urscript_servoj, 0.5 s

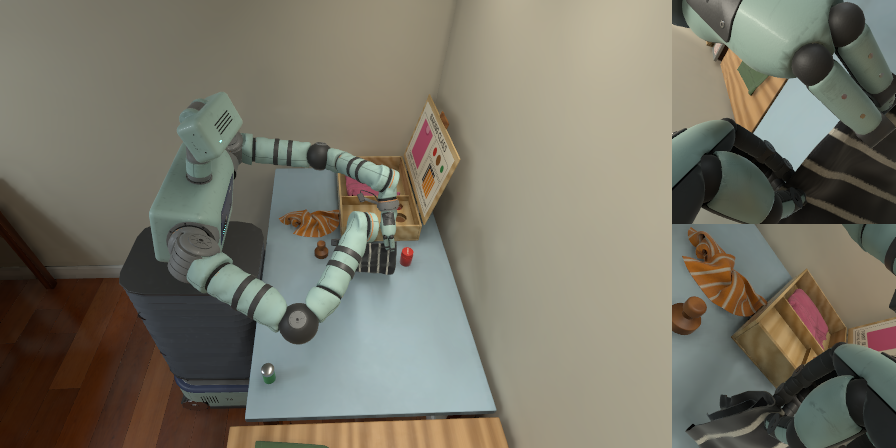R joints 75 49 -44 100 115 -86 -3, 524 -65 177, 13 -1 -99, 5 100 0, 1, tips 12 35 102, 17 47 104, 4 49 104. L joints 91 24 -52 63 111 -81 -18, 607 -63 176, 17 0 -99, -1 100 0, 1, tips 14 -35 103, 17 -48 104, 4 -49 104. Torso joints 188. Base. Camera 411 -858 1042, 3 72 -70, 100 -2 2
servoj([1.3085, 0.8518, -0.7704, 1.7485, 2.0039, -1.4959, -0.0599]) # right
rq_move(253) # right
set_thumb([0.012, 0.035, 0.102]) # right
set_index([0.017, 0.047, 0.104]) # right
set_middle([0.004, 0.049, 0.104]) # right
servoj([1.5814, 0.4196, -0.9005, 1.0988, 1.9372, -1.4140, -0.3070]) # left
rq_move(252) # left
set_thumb([0.014, -0.035, 0.103]) # left
set_index([0.017, -0.048, 0.104]) # left
set_middle([0.004, -0.049, 0.104]) # left
set_torso([0.188])
set_base([0.000, 0.000, 0.0000])

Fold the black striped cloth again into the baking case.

servoj([1.2976, 0.8622, -0.7622, 1.7507, 2.0107, -1.4938, -0.0724]) # right
rq_move(255) # right
set_thumb([0.014, 0.044, 0.099]) # right
set_index([0.017, 0.041, 0.102]) # right
set_middle([0.004, 0.047, 0.103]) # right
servoj([1.5898, 0.4043, -0.9046, 1.0807, 1.9337, -1.4136, -0.3079]) # left
rq_move(255) # left
set_thumb([0.015, -0.046, 0.099]) # left
set_index([0.017, -0.041, 0.102]) # left
set_middle([0.004, -0.047, 0.103]) # left
set_base([0.002, 0.109, -0.0015])
